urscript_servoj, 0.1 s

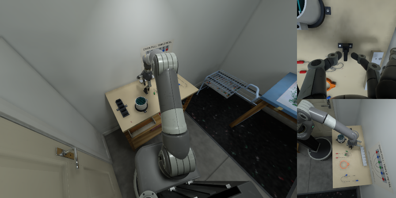R joints 5 47 1 74 -14 68 -42, 738 -25 95, 4 8 -100, 95 29 7, 26, tips 0 -26 176, 30 124 157, 0 24 179, -30 125 157. Torso joints 772. Camera 14 138 777, 62 -16 -77, -25 -97 0
servoj([0.0823, 0.8141, 0.0191, 1.2858, -0.2407, 1.1804, -0.7375])
rq_move(211)
set_thumb([0.000, -0.026, 0.176])
set_index([0.030, 0.124, 0.157])
set_middle([0.000, 0.024, 0.179])
set_ring([-0.030, 0.125, 0.157])
set_torso([0.772])

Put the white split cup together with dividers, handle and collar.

servoj([0.0823, 0.8220, 0.0196, 1.2882, -0.2370, 1.1674, -0.7334])
